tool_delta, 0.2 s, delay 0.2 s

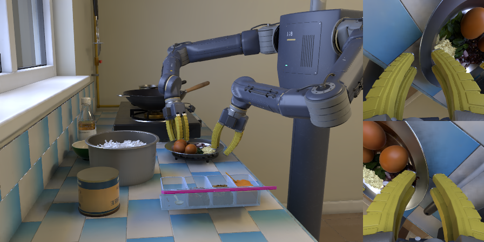R -2 362 1369, 18 94 -29, -51 34 79, 29. L 151 359 1246, -32 94 13, -88 -34 34, 29. Camera 397, 0 20 98, 100 -1 0

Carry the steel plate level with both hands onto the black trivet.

R501494458496500500515 L500505459504501500515
